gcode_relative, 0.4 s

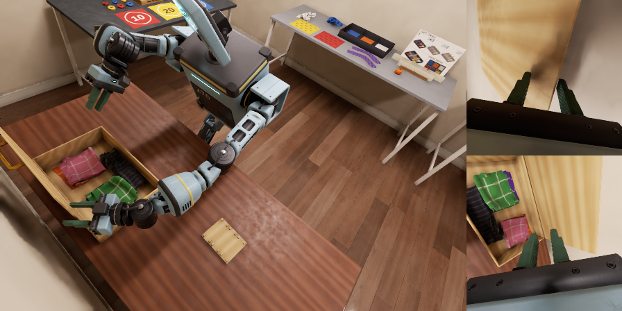R 604 -79 404, 64 -1 -77, 77 0 64, 22. L 833 116 247, 66 -74 -13, 74 67 -5, 45. Base. Camera 868 588 1005, -57 -29 -76, -63 75 19

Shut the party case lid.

T2 G91 G1 X-7.4 Y-0.3 Z0.8 A0.1 B-1.6 C0.0 S41.0
